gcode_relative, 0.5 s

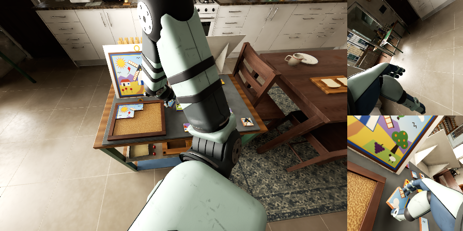R 378 -399 73, 0 1 -100, 23 -97 0, 45, tips 13 10 104, 20 68 105, 5 68 105, -8 35 48. L 453 379 261, 0 0 -100, -99 -15 0, 81, tips 13 10 103, 18 -89 104, 3 -89 105, -11 -90 102. Base. Head -53 55. Camera 96 -57 576, 34 -46 -82, -80 -60 0

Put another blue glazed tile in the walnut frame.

T1 G91 G1 X49.9 Y18.3 Z-0.4 A0.2 B-0.4 C38.1 S30.4
T1 M100 (ring) -0.5 1.0 -1.2
